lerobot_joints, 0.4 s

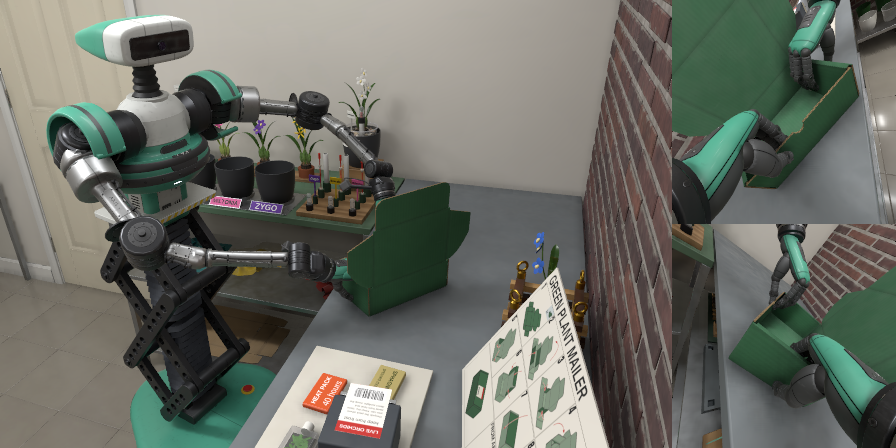R joints 57 15 -66 59 91 -38 -48, 581 66 878, 13 26 -96, 38 88 29, 21, tips 16 31 123, 21 67 126, 4 67 125, -12 67 121, -28 65 109. L joints 76 56 -93 81 104 -34 -31, 574 245 910, 7 -5 -100, -72 69 -8, 0, tips 16 -40 123, 21 -54 126, 4 -50 125, -12 -45 121, -28 -49 109. Torso joints 331. Base. Camera 1187 -907 1650, -50 74 -45, 84 54 -4
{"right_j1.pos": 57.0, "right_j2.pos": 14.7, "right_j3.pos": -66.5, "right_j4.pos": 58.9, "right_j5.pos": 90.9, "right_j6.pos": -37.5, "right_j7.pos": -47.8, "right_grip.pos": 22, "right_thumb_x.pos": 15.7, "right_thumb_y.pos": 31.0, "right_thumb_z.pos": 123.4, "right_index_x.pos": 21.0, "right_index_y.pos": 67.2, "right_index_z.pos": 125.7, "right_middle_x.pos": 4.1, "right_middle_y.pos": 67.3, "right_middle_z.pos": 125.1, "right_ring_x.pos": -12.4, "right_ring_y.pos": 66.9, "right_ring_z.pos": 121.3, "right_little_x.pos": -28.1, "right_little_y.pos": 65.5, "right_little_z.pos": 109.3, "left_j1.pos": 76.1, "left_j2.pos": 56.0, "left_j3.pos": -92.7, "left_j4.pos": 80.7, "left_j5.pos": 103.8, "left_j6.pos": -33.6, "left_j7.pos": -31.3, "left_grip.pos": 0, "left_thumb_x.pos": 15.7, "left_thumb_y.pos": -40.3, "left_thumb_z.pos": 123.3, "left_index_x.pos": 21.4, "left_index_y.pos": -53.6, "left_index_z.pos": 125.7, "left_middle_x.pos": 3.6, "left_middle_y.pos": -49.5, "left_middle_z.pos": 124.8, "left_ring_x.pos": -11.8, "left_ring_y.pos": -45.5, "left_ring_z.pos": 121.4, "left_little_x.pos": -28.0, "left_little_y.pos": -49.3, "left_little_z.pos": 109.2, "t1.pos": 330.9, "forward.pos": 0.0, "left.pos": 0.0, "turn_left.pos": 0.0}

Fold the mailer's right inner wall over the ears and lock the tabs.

{"right_j1.pos": 56.0, "right_j2.pos": 15.4, "right_j3.pos": -65.4, "right_j4.pos": 59.7, "right_j5.pos": 92.0, "right_j6.pos": -36.9, "right_j7.pos": -49.7, "right_grip.pos": 4, "right_thumb_x.pos": 17.9, "right_thumb_y.pos": 57.8, "right_thumb_z.pos": 113.3, "right_index_x.pos": 20.3, "right_index_y.pos": 49.7, "right_index_z.pos": 120.6, "right_middle_x.pos": 4.1, "right_middle_y.pos": 60.9, "right_middle_z.pos": 122.9, "right_ring_x.pos": -12.2, "right_ring_y.pos": 65.0, "right_ring_z.pos": 120.9, "right_little_x.pos": -27.1, "right_little_y.pos": 63.5, "right_little_z.pos": 109.3, "left_j1.pos": 75.9, "left_j2.pos": 55.8, "left_j3.pos": -92.6, "left_j4.pos": 80.3, "left_j5.pos": 104.3, "left_j6.pos": -33.8, "left_j7.pos": -32.1, "left_grip.pos": 0, "left_thumb_x.pos": 11.9, "left_thumb_y.pos": -75.4, "left_thumb_z.pos": 103.3, "left_index_x.pos": 17.9, "left_index_y.pos": -24.7, "left_index_z.pos": 108.8, "left_middle_x.pos": 4.3, "left_middle_y.pos": -44.1, "left_middle_z.pos": 122.2, "left_ring_x.pos": -12.3, "left_ring_y.pos": -44.5, "left_ring_z.pos": 120.5, "left_little_x.pos": -27.9, "left_little_y.pos": -49.3, "left_little_z.pos": 109.2, "t1.pos": 330.9, "forward.pos": 0.0, "left.pos": 0.1, "turn_left.pos": 0.0}
